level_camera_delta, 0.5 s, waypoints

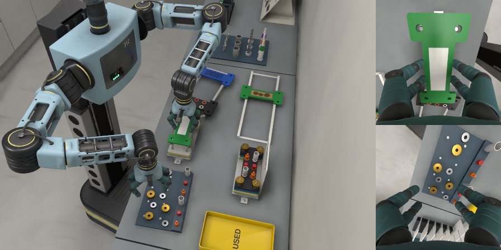R -115 984 594, 0 100 0, 98 0 20, 67, tips 19 -42 127, 19 42 127, -19 41 127, -19 -41 127. L -9 1015 891, 0 100 0, -97 0 23, 46, tips 19 31 130, 19 -31 131, -19 -31 131, -19 31 131. Base. Camera 1115, 0 75 66, 100 -1 0

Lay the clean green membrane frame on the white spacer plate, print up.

R500500500500500500501t500500500i500501500m500501500r500499500 L500530499500500500486t500485496i500525493m500525493r500476493 B500500500
